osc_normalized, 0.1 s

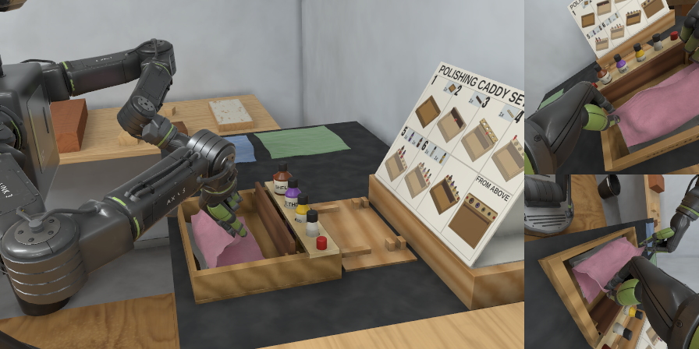R 453 -229 98, 49 2 -87, -36 92 -19, 0, tips 10 41 124, 20 46 124, 6 45 63, -10 43 56, -22 42 51. L 426 -22 105, 16 -13 -98, -99 -3 -16, 0, tips 15 -37 126, 16 -52 126, 6 -45 63, -10 -43 56, -22 -42 51. Base. Camera 332 -1124 591, 18 91 -39, 98 -21 -5

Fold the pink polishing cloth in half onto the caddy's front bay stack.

[0.014, 0.005, -0.008, 0.000, 0.000, 0.000, 0.99, 0.000, 0.000, 0.000, 0.000, 0.000, 0.000, 0.000, 0.000, 0.000, 0.000, 0.000, 0.000, 0.000, 0.000, 0.000, 0.013, 0.003, -0.009, -0.003, -0.005, 0.000, 1.00, 0.000, 0.000, 0.000, 0.000, 0.000, 0.000, 0.000, 0.000, 0.000, 0.000, 0.000, 0.000, 0.000, 0.000, 0.000, 0.000, 0.000, 0.000]
